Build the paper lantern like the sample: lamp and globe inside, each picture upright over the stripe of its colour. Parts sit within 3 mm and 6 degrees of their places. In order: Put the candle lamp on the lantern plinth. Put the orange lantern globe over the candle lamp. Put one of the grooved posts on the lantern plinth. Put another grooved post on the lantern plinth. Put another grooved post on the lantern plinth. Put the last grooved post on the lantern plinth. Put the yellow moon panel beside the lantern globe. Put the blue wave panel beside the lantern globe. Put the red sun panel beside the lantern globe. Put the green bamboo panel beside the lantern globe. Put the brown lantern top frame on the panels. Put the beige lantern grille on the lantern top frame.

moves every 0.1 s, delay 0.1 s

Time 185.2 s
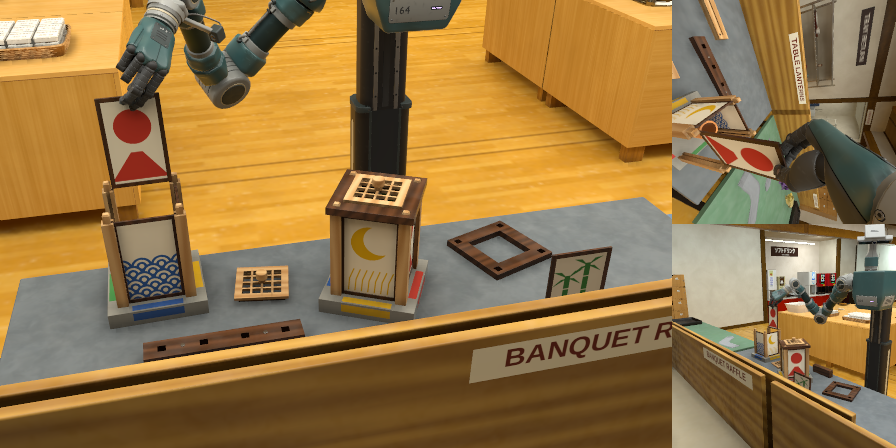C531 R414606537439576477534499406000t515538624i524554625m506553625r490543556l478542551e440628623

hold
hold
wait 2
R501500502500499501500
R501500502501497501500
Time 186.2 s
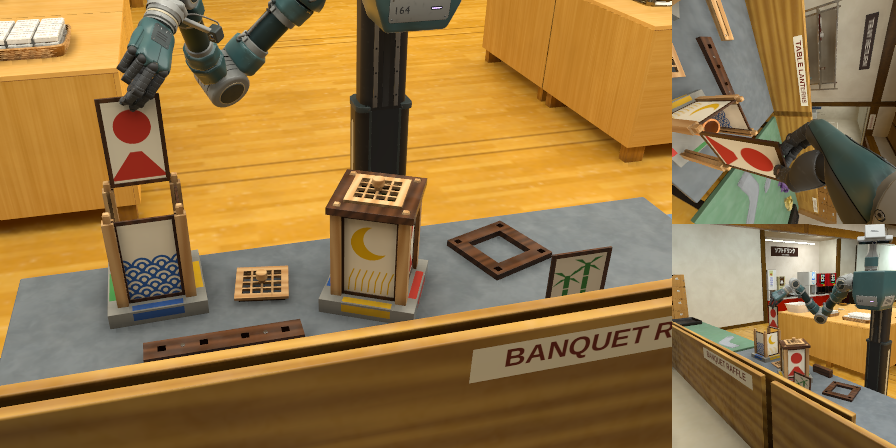C531 R414606538439575477537502407000t515538624i524554625m506553625r490543556l478542551e440628624

hold
hold
hold
hold
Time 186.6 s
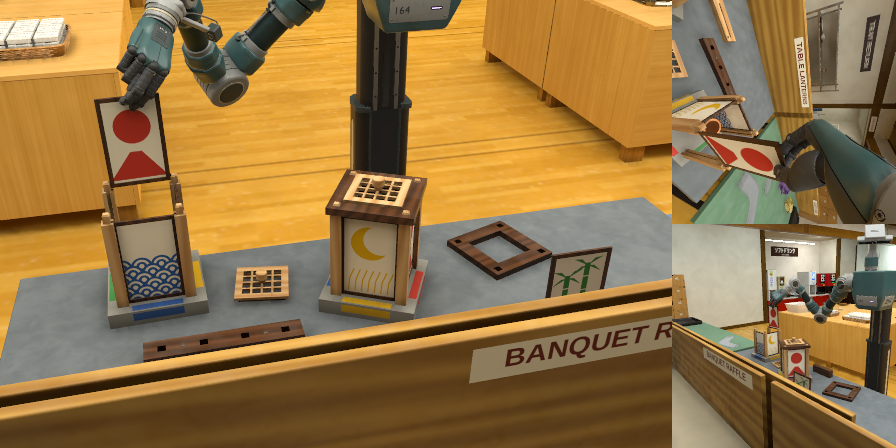C531 R414606538439575477538502407000t515538624i524554625m506553625r490543556l478542551e439627624

hold
R501499500500501500500t503510497m500496499
R502499500500502500500
R502499500499503500500
R502499500499503500500
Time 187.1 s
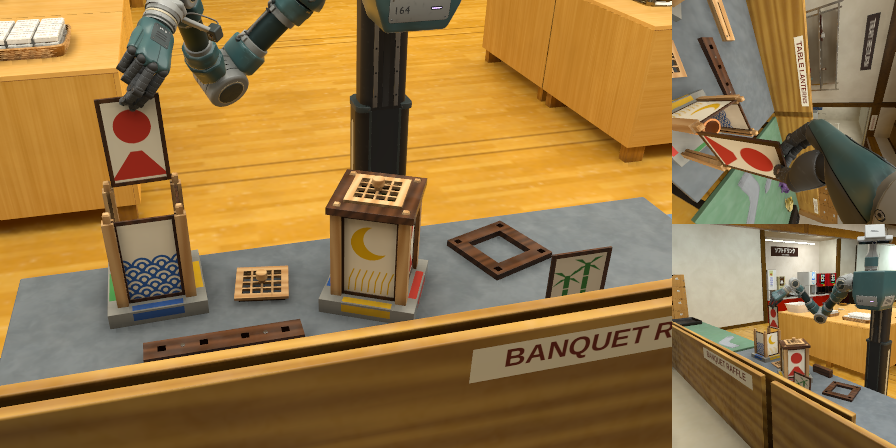C531 R414606538438576478536502407000t515538624i524554625m506553626r490543556l478542551e439627624

R501499500
hold
hold
hold
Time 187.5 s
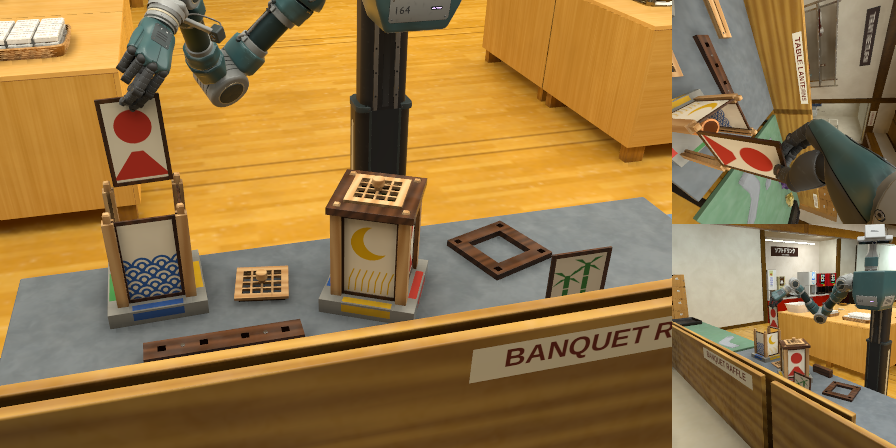C531 R414606537438575479534501406000t515538624i524554625m506553626r490543556l478542551e440627623

hold
R502500501499500501500
R503501502498499502500
R503504502
R502506502498499501500
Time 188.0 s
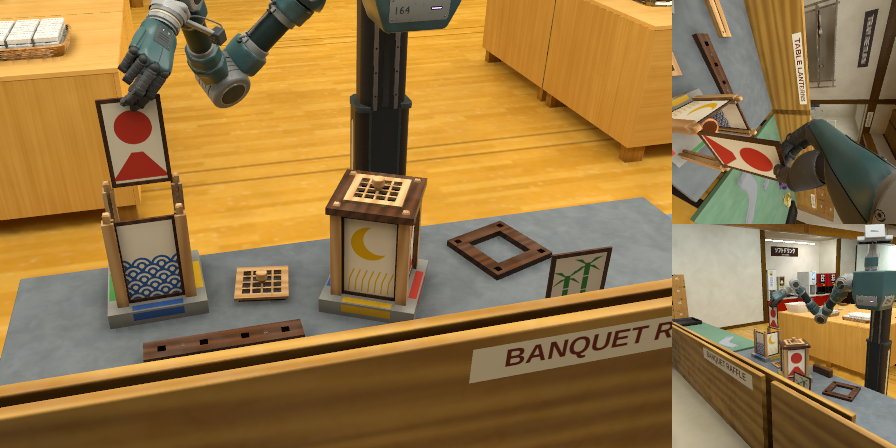C531 R414607538437574477534500406000t515538624i524554625m506553626r490543556l478542551e440628624

R501506501
R501506501
hold
hold
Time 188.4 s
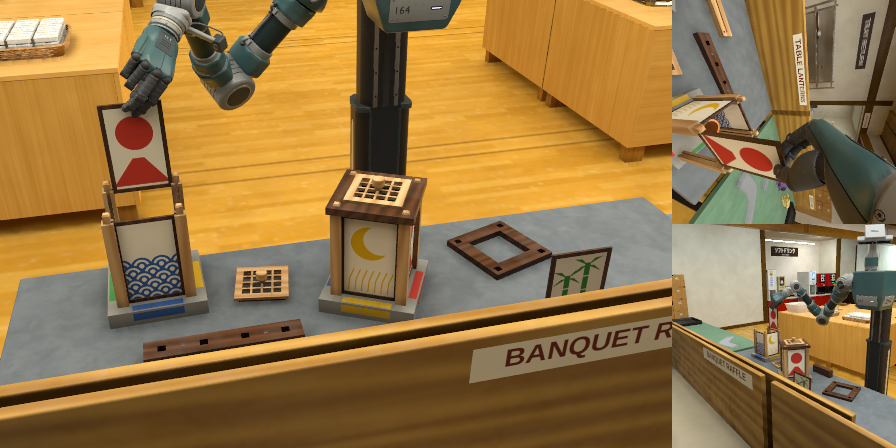C531 R414609538437573476535499406000t515538624i524554625m506553626r490543556l478542551e443630626

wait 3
R501503501
R501508501e507506502
R501516501
R501522500
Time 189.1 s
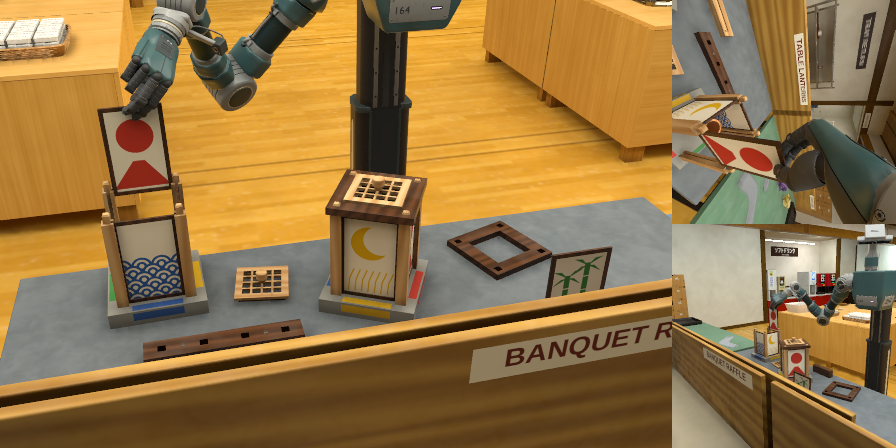C531 R414611538437573476535499406000t515538624i524554625m506553626r490543556l478542551e444632627

R501529501
R501534501
R501536501i498495498m500495497
R501535501500500501500
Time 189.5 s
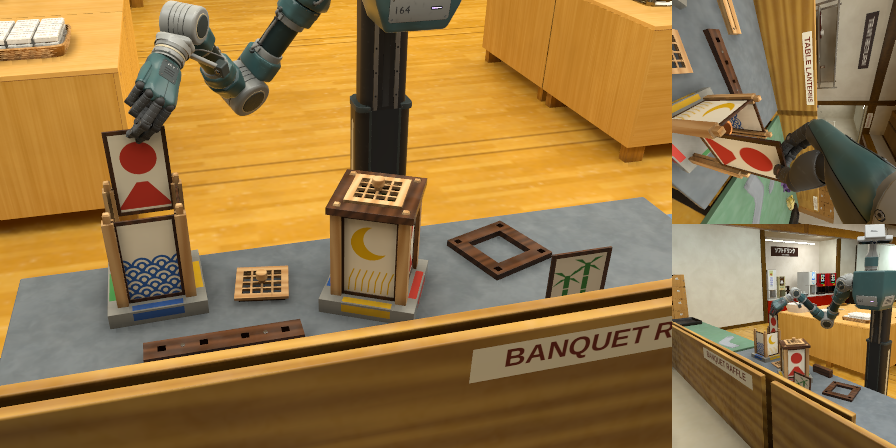C531 R414623537437574476535499406000t515538624i524554625m506553626r490543556l478542551e450637632

R501535501
R501534501e517509510
R501531501500499500500e515508508
R501527500
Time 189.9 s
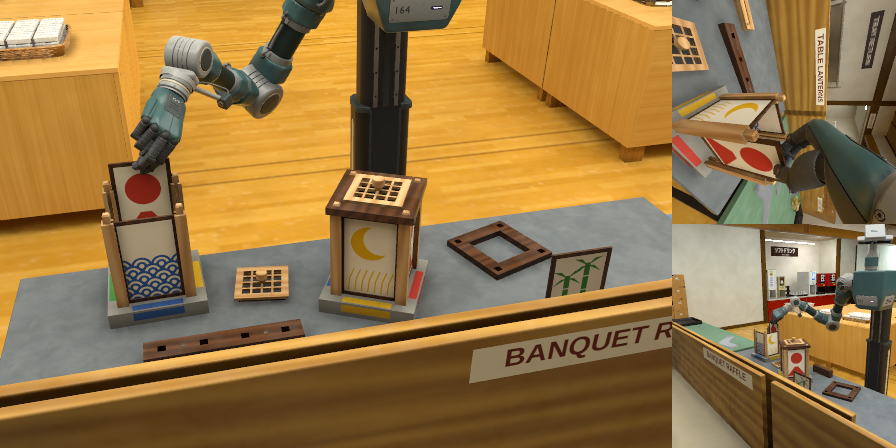C531 R414638538436573476534499406000t516538624i523554625m507553625r490543556l478542551e458641638

R501521500
R501514501
R501510501
R501507501
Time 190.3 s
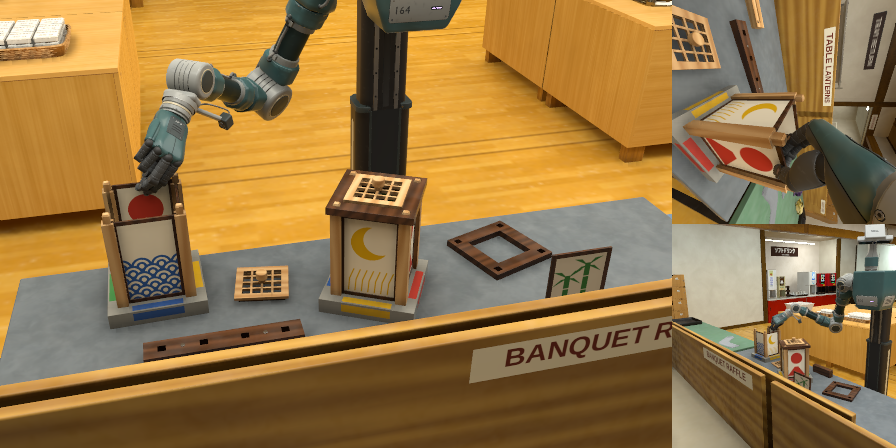C531 R414648537436573476535499406000t516538624i523554625m507553625r490543556l478542551e462643640

R501504500
hold
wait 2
Ri500496499
hold
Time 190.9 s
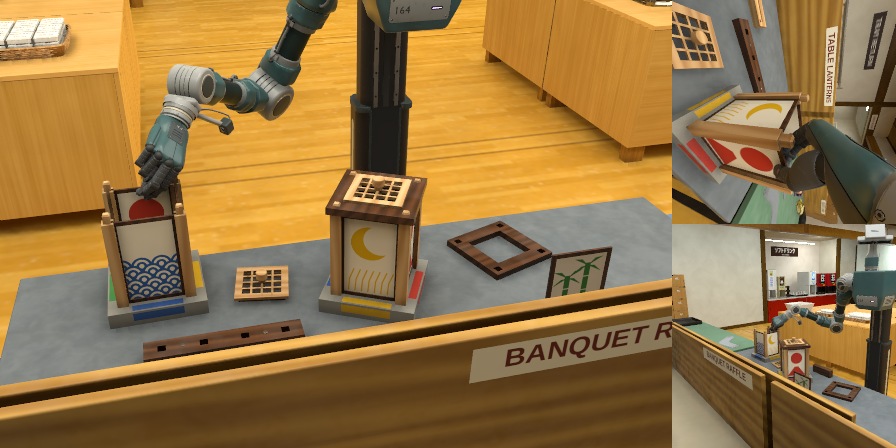C531 R413650537436573475535499406000t515538624i524554625m507552625r490543556l478542551e463643641

hold
Rt501505498i499498499m500498499
R501500501t499500500i499500500m500499500
Rt500499500i499501500m500501500
Rt500499500i500502500m500502500
Rt501498500i500503500m500503500
Rt501497500i500503500m500503500
Rt500492500i500508500m500510500r500498504l500499503
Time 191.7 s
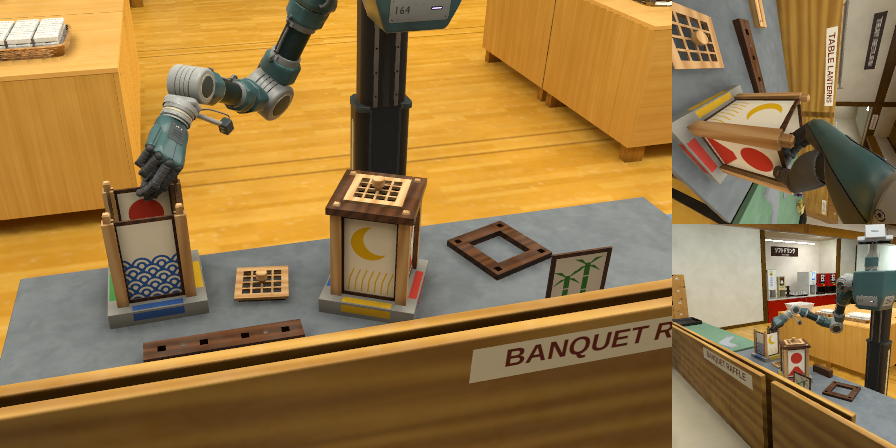C531 R413650537436573476535499406004t515536624i523556625m507555625r490543556l478542551e462643641

Rt500494500i500508500m500510500r500499504
Rr500498507l501498506
Rt500498500r500500504l501500504
Ri501501500r500500504l500500503
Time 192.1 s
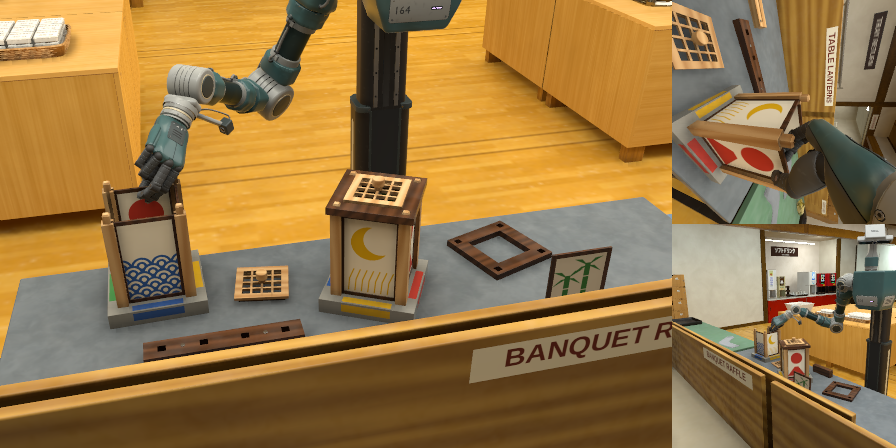C531 R413650537436573476535499406020t515529624i523564625m507565625r490542560l478540554e462643641

Rr500500502l500500502
Rr500500502
hold
Rr500499501l501500501
Rr500499501
R502497501
R503494502r500500501l500499501
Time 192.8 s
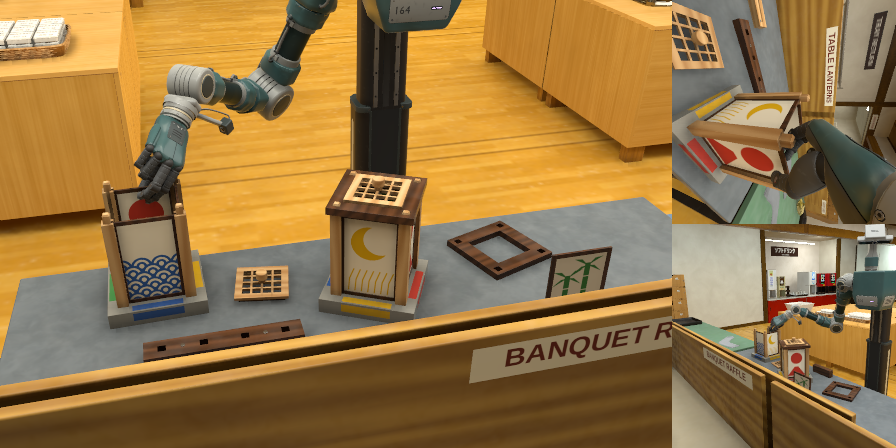C531 R413650537436573476535499406022t515528624i524565625m507566625r490541565l479540559e462643641

R505488502
R507481503
R507473503
R506466502
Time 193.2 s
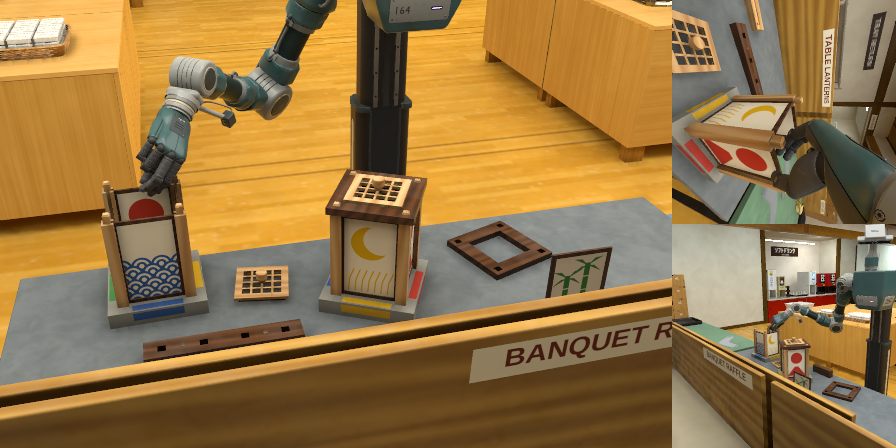C531 R415645538436573476535499406022t515528624i524565625m507566625r490540566l478539560e461643641

R504465501e487494487
R502469501
R500476500
R501484500
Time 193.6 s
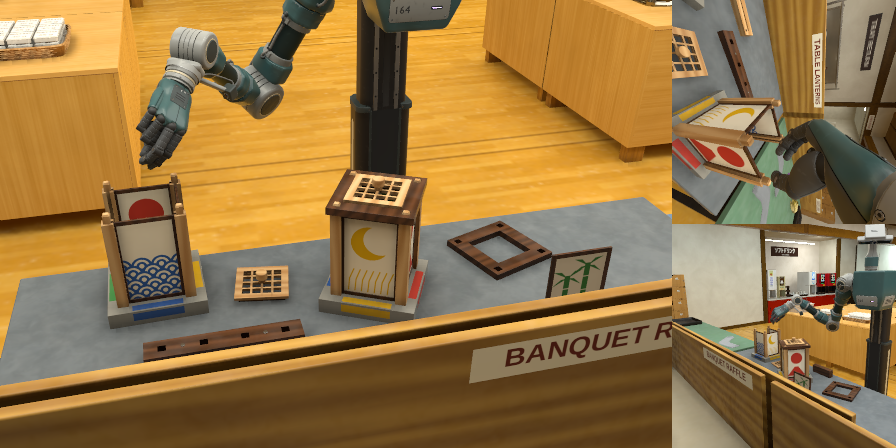C531 R417631539436573475535499406022t515528624i524565625m507566625r490540566l478539560e456640637

R501491501
hold
hold
hold
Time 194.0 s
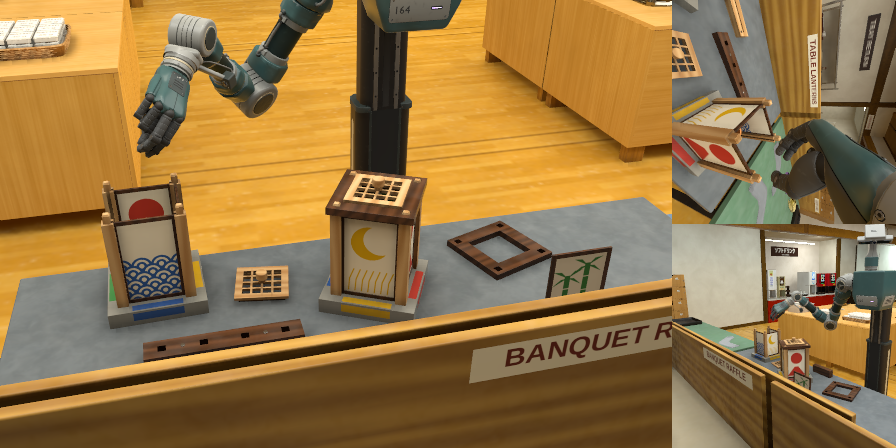C531 R417627539436573476535500406022t515528624i524565625m507566625r490540566l478539560e454639635

R501494500t500497500i500503500m500503500
R501487500
R502476500
R505466500500501499500
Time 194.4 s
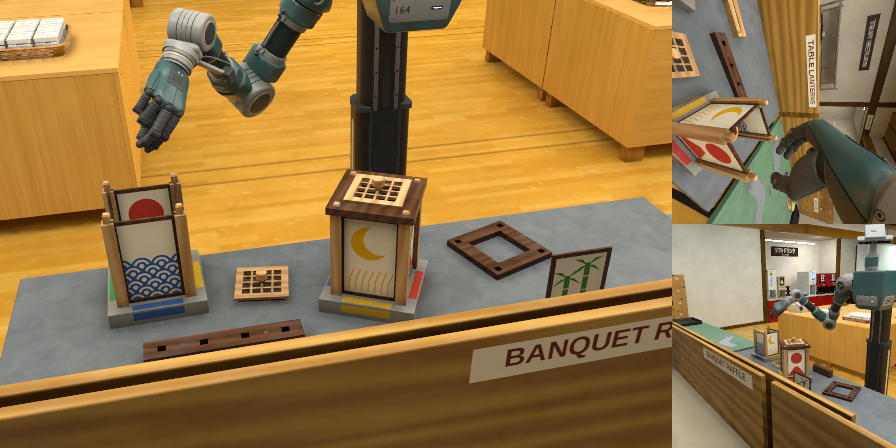C531 R417624539436573476535500406027t515526624i524567625m507568625r490540566l478539560e452638634

R510455498500501498500
R516450496501501497500
R527454493502500495500
R537462491502500494500
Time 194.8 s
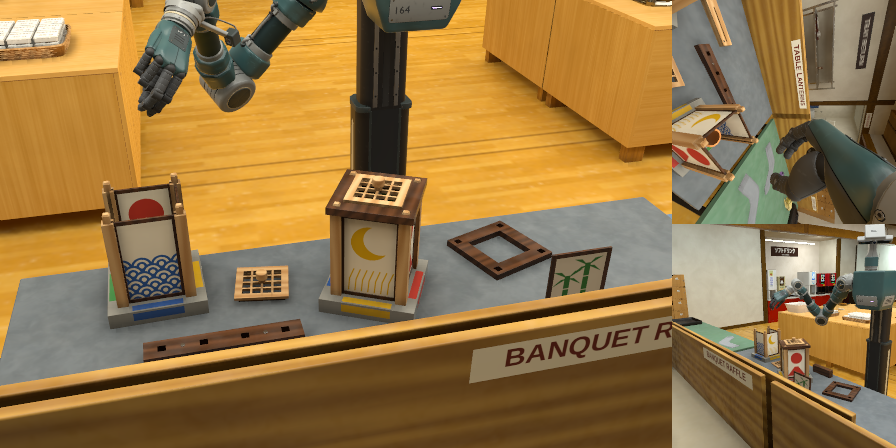C531 R422605537439575477535499406028t515525624i524568625m507568625r490540566l478539560e443631624

R545473490502501492500
R550485489502502491500e482472478
R551497488502501491500e477467491
R551506489502501490500e484473490
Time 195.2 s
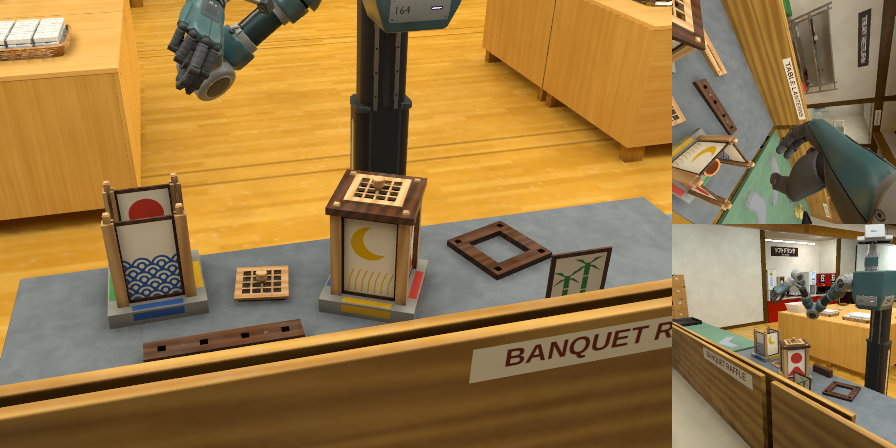C531 R442596532448583480533498406028t515525624i524568625m507568625r490540566l478539560e434619610

R552511489502501490500
R553513487502500490500
R552514487502500490500e497483482
R552515488502501490500e500485480
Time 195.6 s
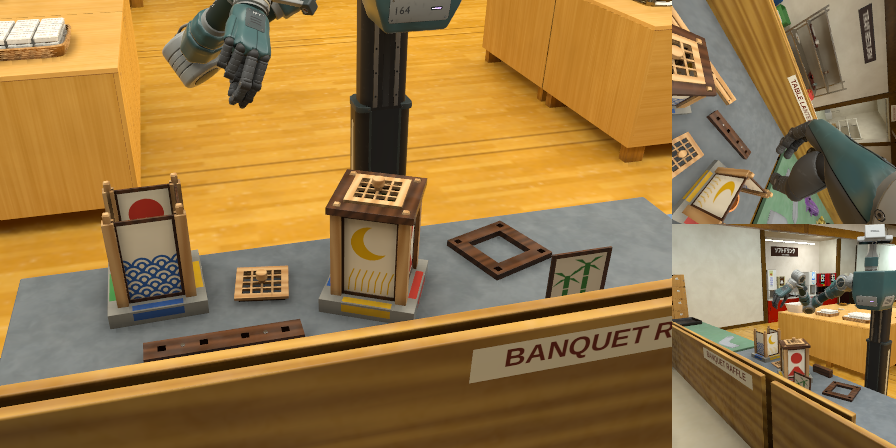C531 R464601527460590484532498405028t515525624i524568625m507568625r490540566l478539560e430609603

R552515489502501490500
R553515488501500489500
R553515488501500489500
R552515488502500490500
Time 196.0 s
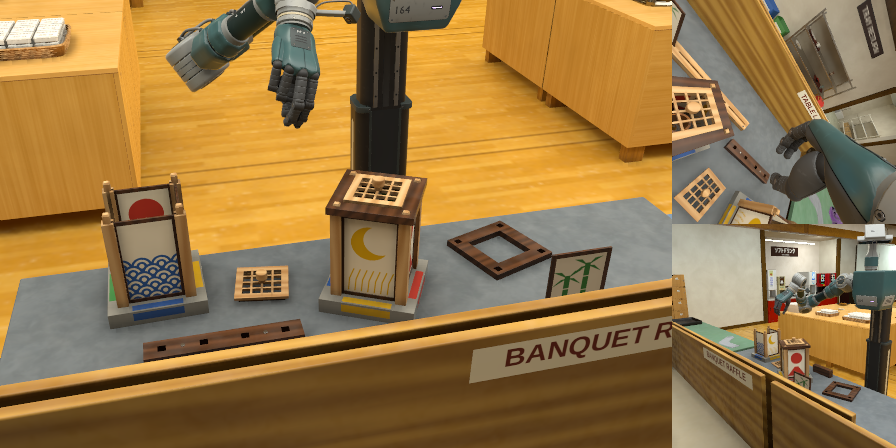C531 R486608521473596488530496405028t515525624i524568625m507568625r490540566l478539560e434607591

R552515489502500490500
R552515490502501490500
R551515490502501491500
R551515489501500491500
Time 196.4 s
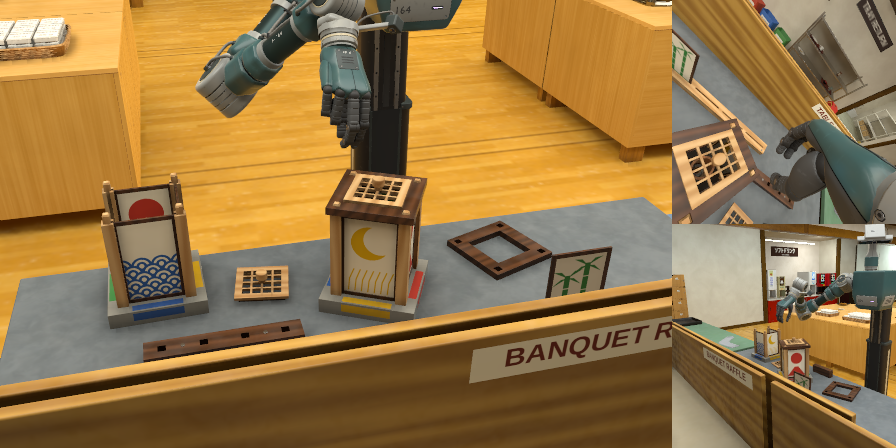C531 R509615516488599492529496404028t515525624i524568625m507568625r490540566l478539560e450616580

R551515489501500490500
R551515490502501490500
R551515490502501491500
R551515489501501491500
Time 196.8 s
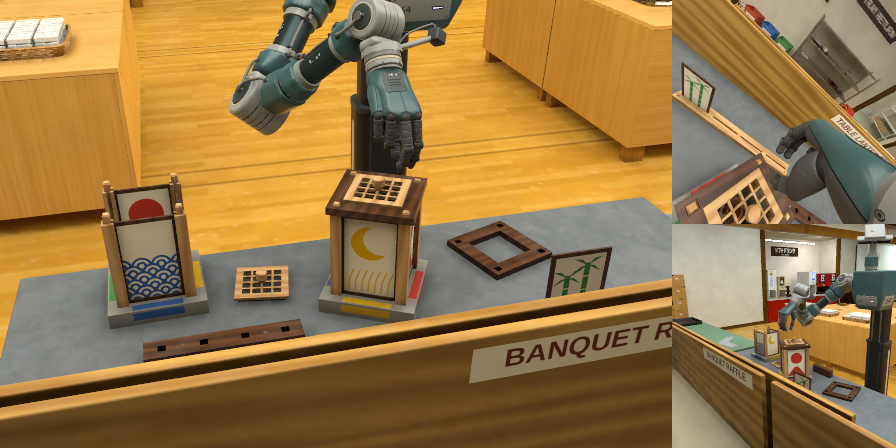C531 R531622511502600495527495404028t515525624i524568625m507568625r490540566l478539560e466623574

R550515489501501490500
R550515490501501490500
R550515490501500490500
R551515490501500490500
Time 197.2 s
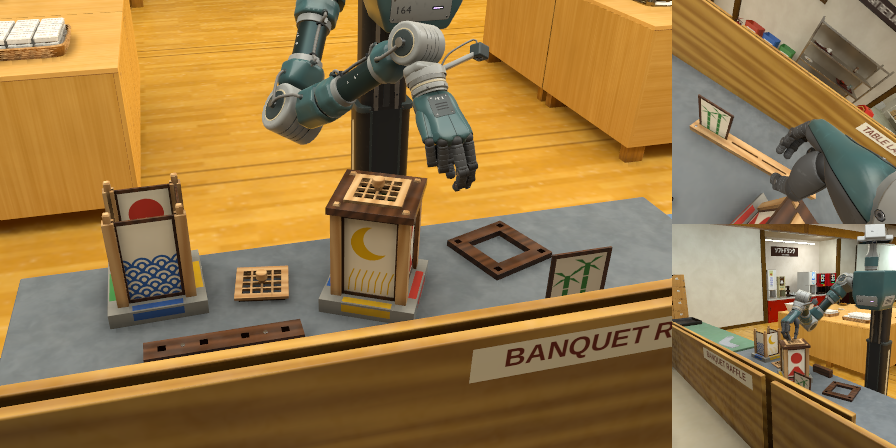C531 R553628505516599498525494403028t515525624i524568625m507569625r490540566l478539560e482627571

R551516489501501491500
R550516489501501491500
R550516490500501490500e522495493
R550516490500501490500e512486486
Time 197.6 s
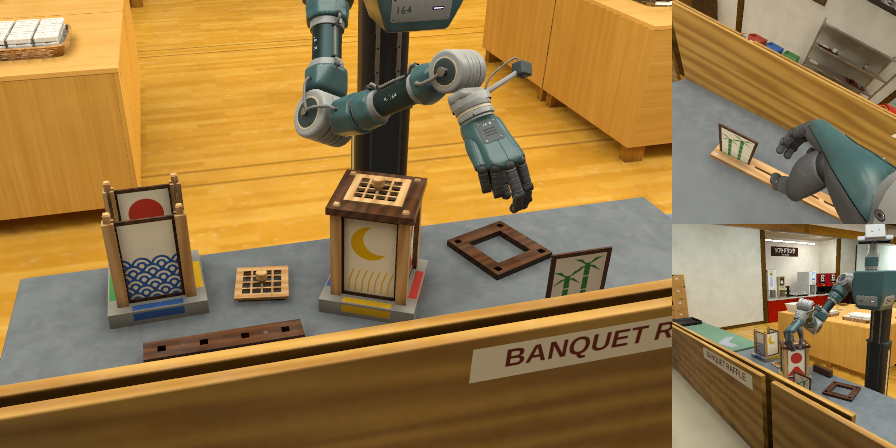C531 R576635500529596500523493403028t515525624i524568625m507569625r490540566l478539560e497630571

R548516488501501490500e513483483
R546515489501501490500e522489490
R540515492500501492500e526495498
R532514494500501494500
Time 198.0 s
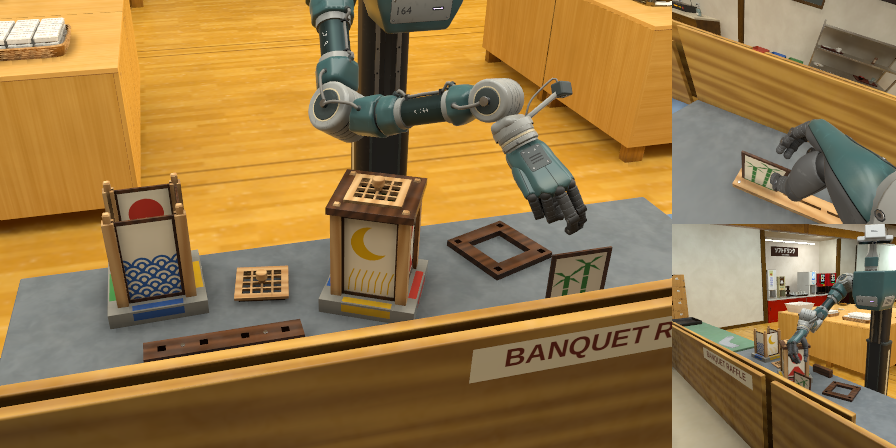C531 R597642494542591501521491403028t515525624i524568625m507569625r490540566l478539560e504624565

R520513497500500496500
R509511499
R502507501
hold
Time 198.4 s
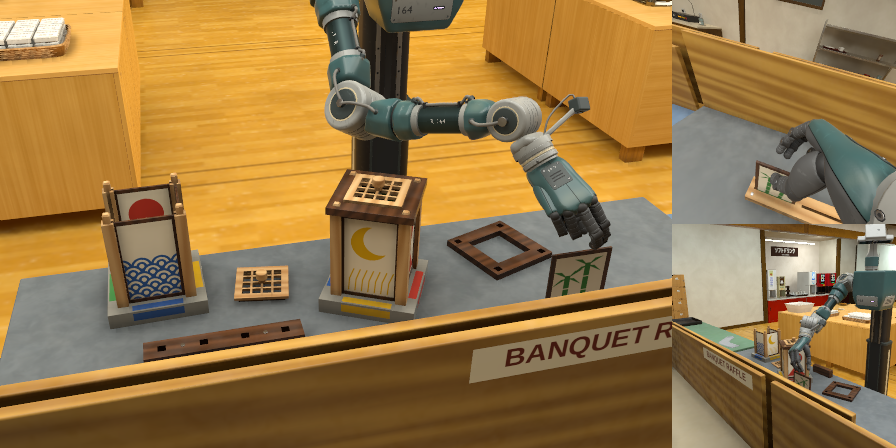C531 R605647493546589501520491403028t515525624i524568625m507569625r490540566l478539560e512624566

hold
R501499501
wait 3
R502504501
R504508501t500502500i500498500m499497500
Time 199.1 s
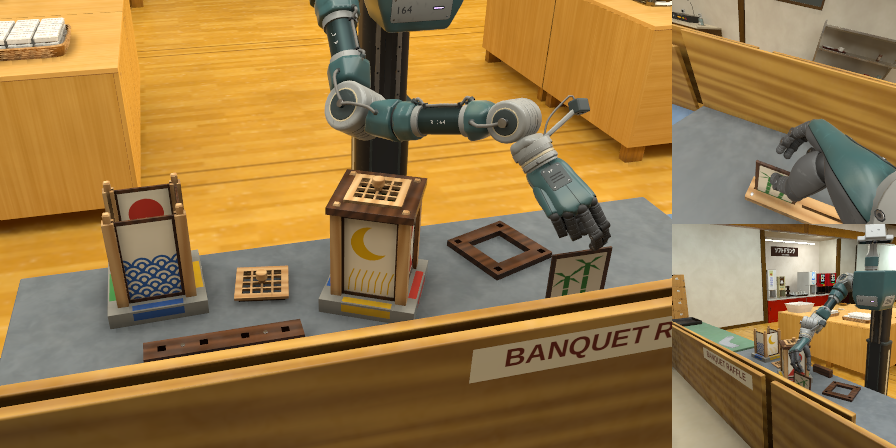C531 R605647493546589501520491403028t515525624i524568625m507569625r490540566l478539560e512624566

R506513502t500505499m499498499
R508514502t500503500m500498500
R507514502t500504500i500495500m500495500
R505510501
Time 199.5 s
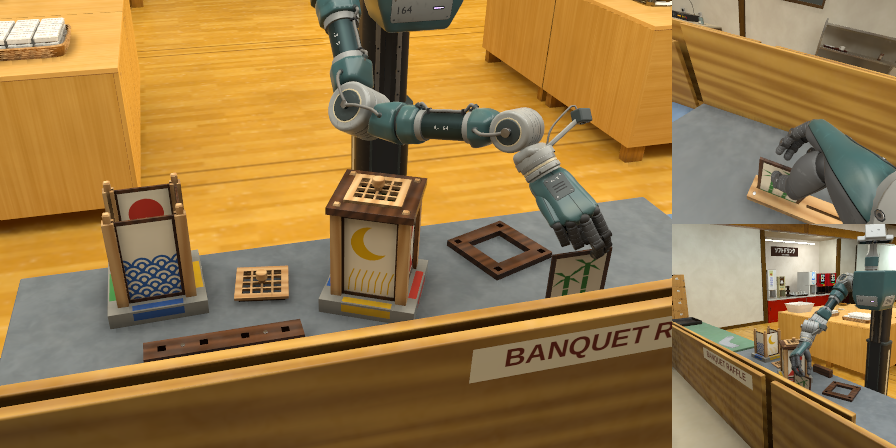C531 R607652493546589501520491403022t515529624i524566625m506566625r490540566l478539560e514625567

R502505501t500503500i500495500m500495500
Rt500503500i500495500m500495500
Rt500503500i500495500m500495500
Rt500504500i500495500m500495500
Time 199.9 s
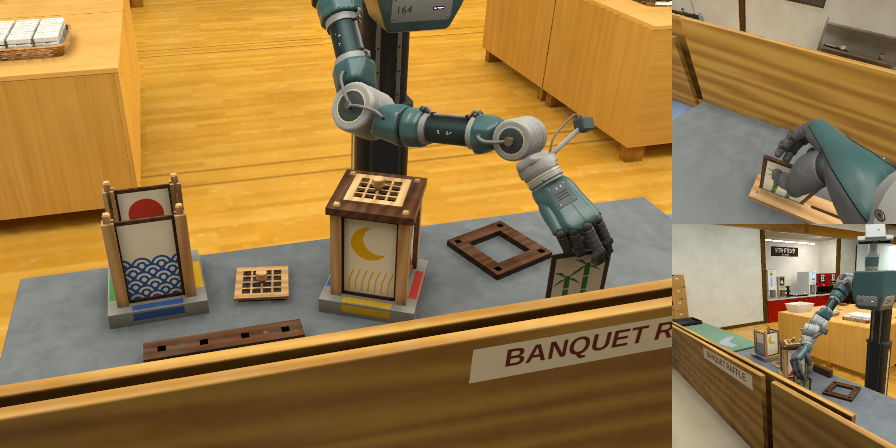C531 R608655493547589501520491403014t515532624i524561625m506561625r490540566l478539560e515625568

Rt500504500i500495500m500495500
Rt500504500i500495500m500495500
Rt500504500i499495500m500495500
Rt500504500i499496500m500496500
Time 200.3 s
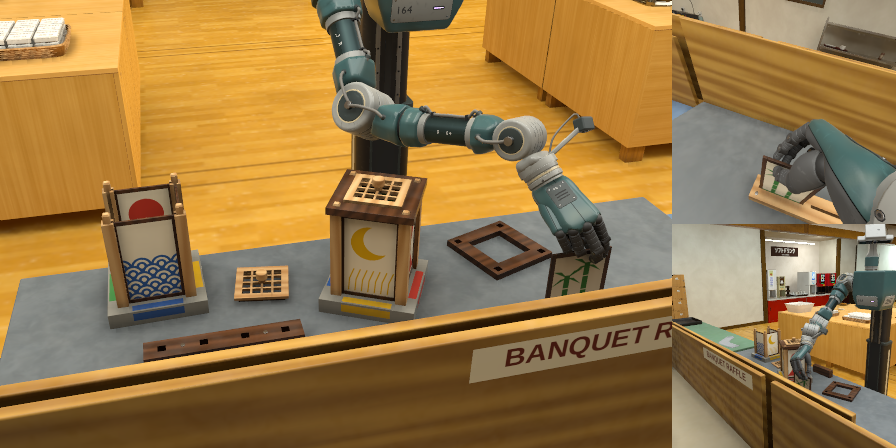C531 R608655493547589501520491403004t515536624i524555626m506554626r490540566l478539560e515625568

Rt500503499i499498499m500498499
Rt500508497i499497498m500497497r500500497l501501498
Rt501510496i499497498m500496497
Rr500500497l501501497
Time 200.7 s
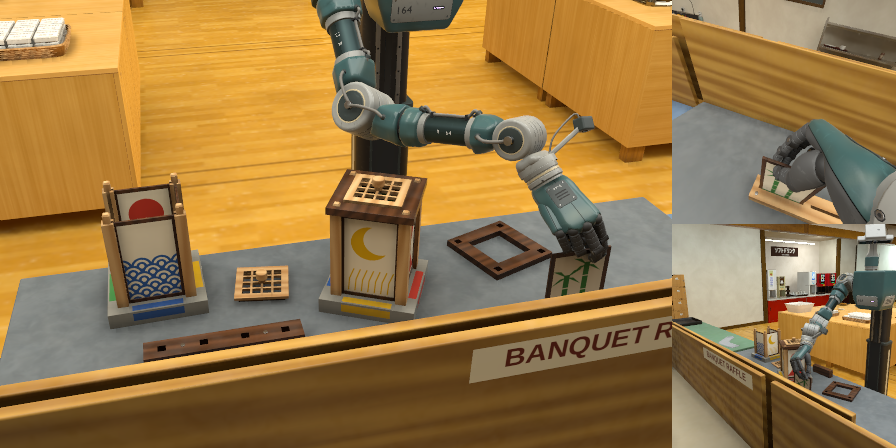C531 R608655493547589501520491402001t515536624i524553625m506553626r490540566l479539559e515625568

Rt501510497i499495498m499495498r500500497l501500497
R501496502r500500497
R501491502r500500497l500500498
R500485501r500500497l500500498
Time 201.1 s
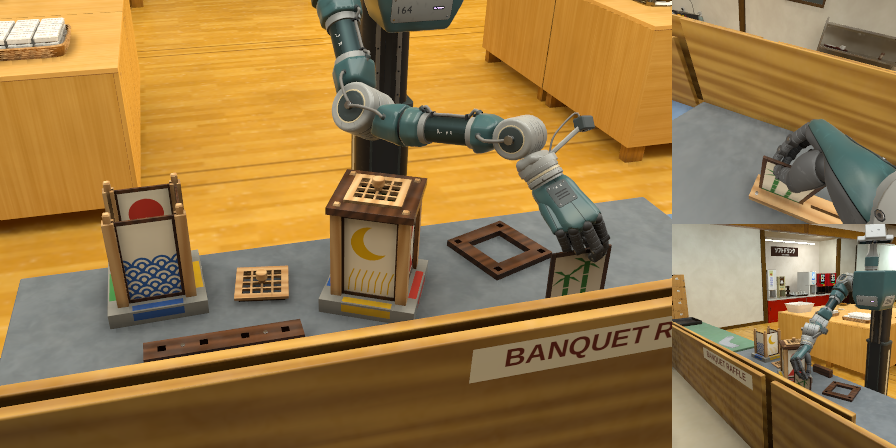C531 R608654493546589501520491402000t515538624i524553625m506553625r490540561l479540555e515625568

R500480501
R500477502r500501497l500501498
R501476502
R501481501
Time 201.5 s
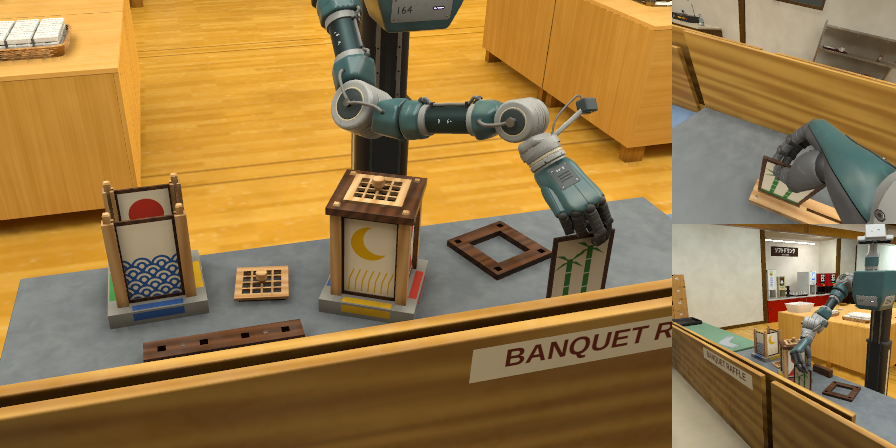C531 R608646493547588501520491403000t515538624i524553625m506553625r490541558l479540553e515623566

R501487501r499501499l500501498
R500494501
hold
Ri499495499r500501499
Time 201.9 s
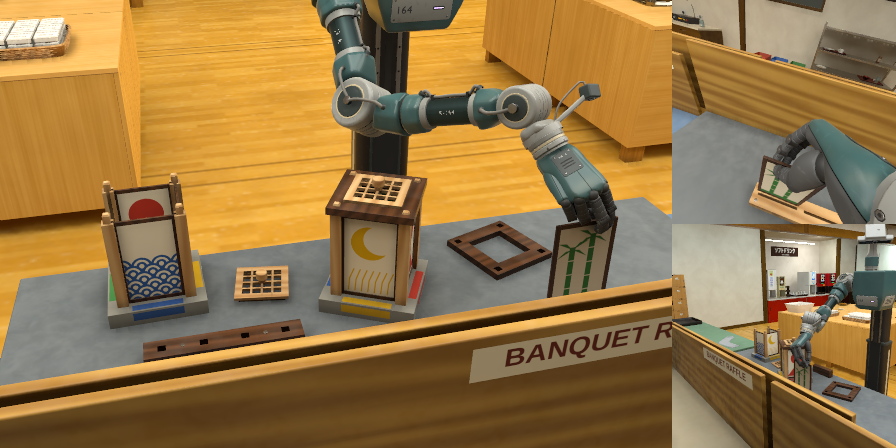C531 R608641493546589501520491403000t515538624i524553625m506553625r490542557l478541551e515622565

hold
R501498501
R500495501
R498490501500501500500
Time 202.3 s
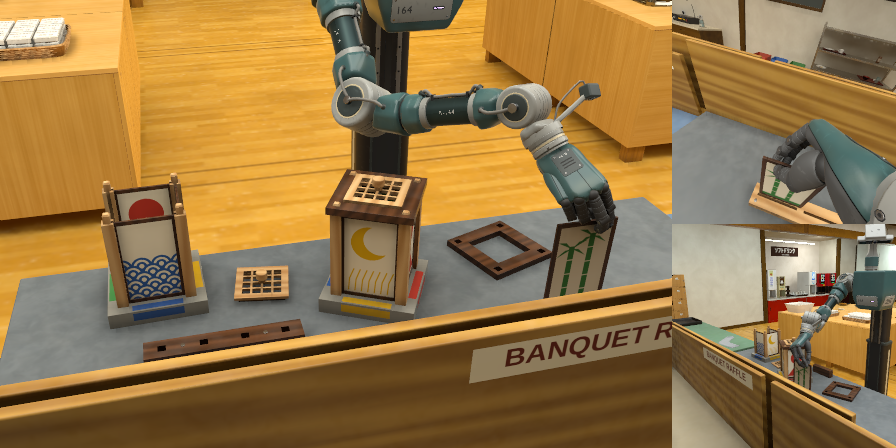C531 R608641493546589501520491403000t515537624i524552626m506553625r490542556l478542551e515622565

R489487498500503500500
R478486494500505500500e486498495
R466487490500507500500e478500495
R458487489500509500500e473500496
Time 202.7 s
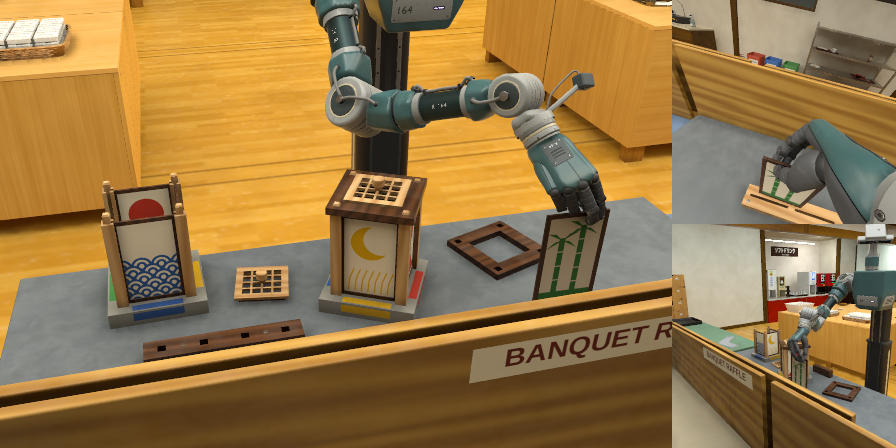C531 R601636491547589499515491402000t515537624i524552626m506553625r490542556l478542551e512621564

R453487489500510500500e469498496
R452486489500511500500e469498497
R451486490501511500500e471499499
R451487491501510500500e472499501
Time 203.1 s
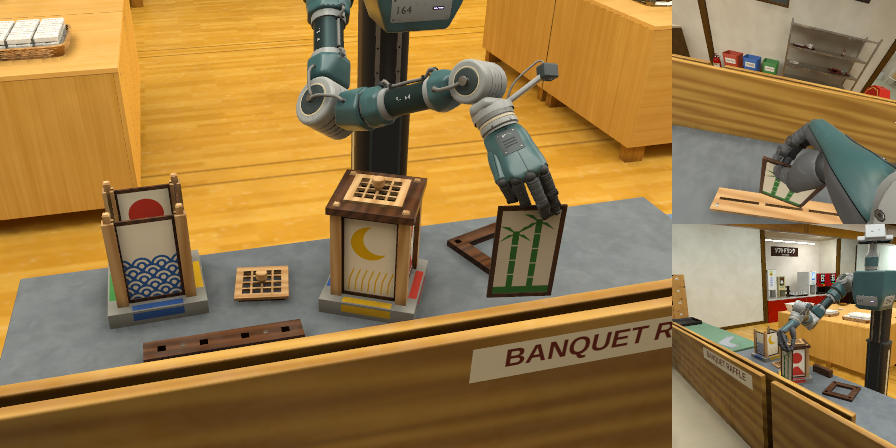C531 R580630485546588492500491400000t515537624i524552626m506553625r490542556l478542551e499621563

R451486492500510500500e472499502
R451486494500511500500e473498502
R451486495500511501500
R450486496500510501500
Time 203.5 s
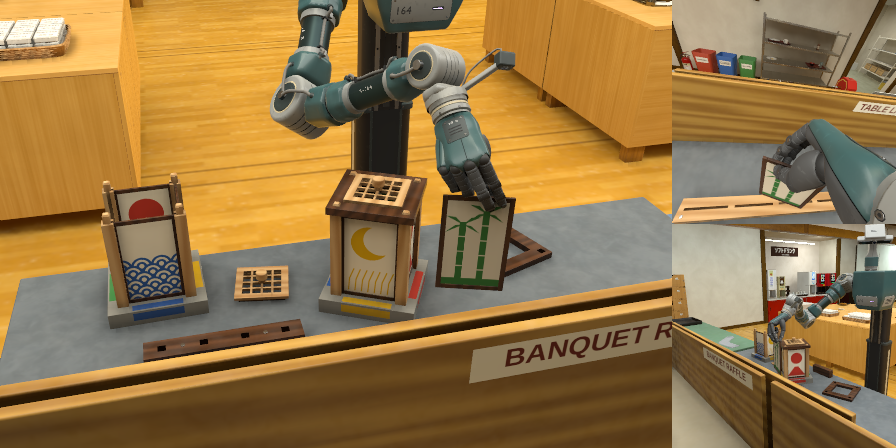C531 R558624482545588485484491402000t515537624i524552626m506553625r490542556l478542551e486621564

R450486497500510500500
R450486498501511500500
R450487499501511500500
R450486500500510501500
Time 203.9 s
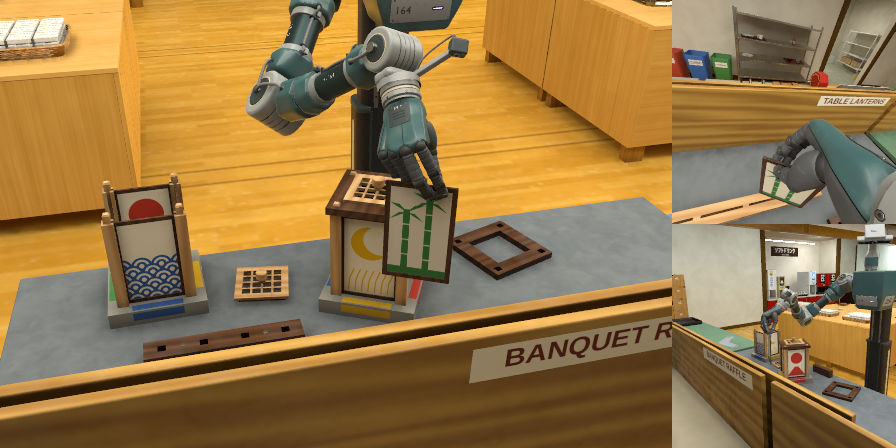C531 R536619480542588479469492405000t515537624i524552626m506553625r490542556l478542551e475620566

R450486502500510501500e472492507
R450486503500511500500e472491508
R450486504500511500500
R450486505500510500500
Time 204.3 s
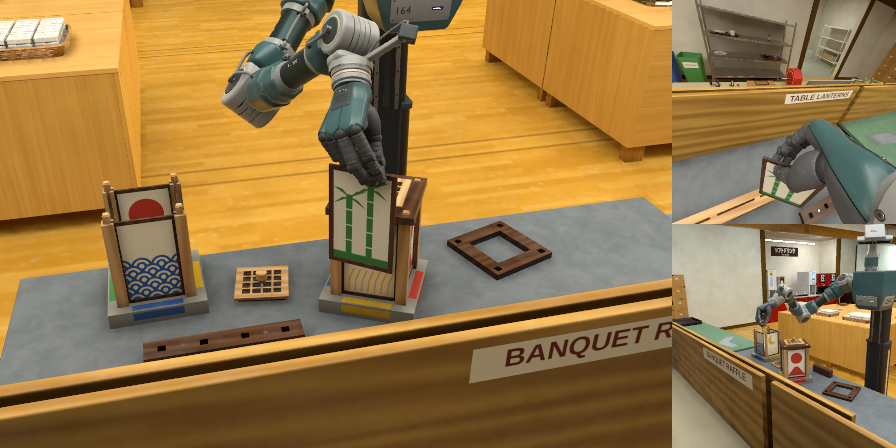C531 R514613480538588473454492411000t515537624i524552626m506553625r490543556l478542551e463617570

R450487506501510500500
R451486507501511500500
R451486509500511501500
R451485510500510501500e470484515
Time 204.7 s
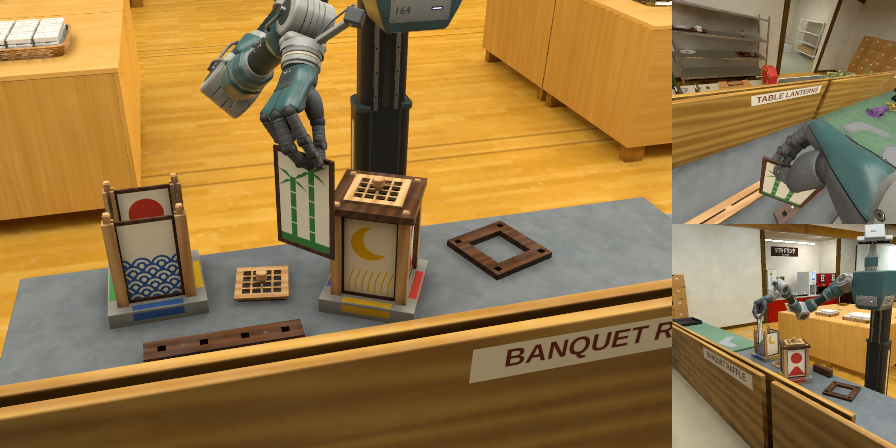C531 R492607483533589468441493420000t515537624i524552626m506553625r490543556l478542551e453614575

R451485511500510500500e470482516
R451485512500511500500e474484516
R452486513501511500500
R452486513501511500500
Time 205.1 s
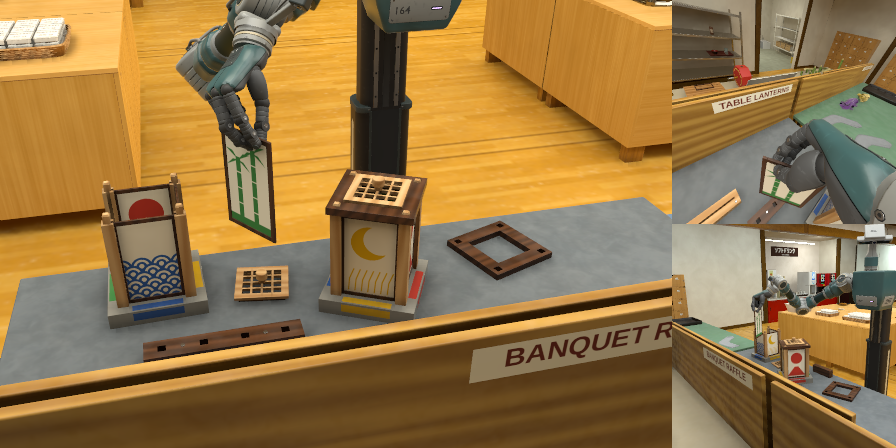C531 R470601487528589463429493430000t515537624i524552626m506553625r490543556l478542551e441608582

R452486515500511500500
R452486516500511500500
R452485518500511500500
R453485519500511500500
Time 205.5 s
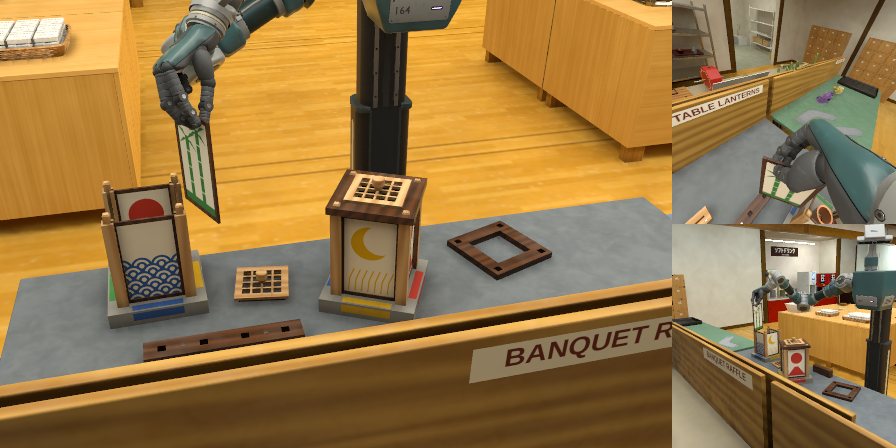C531 R449595493522589459419494442000t515537624i524552626m506553625r490543556l478542551e433603590

R454485520501511501500
R455485520501512501500
R455485521500512500500
R456486522500511500500
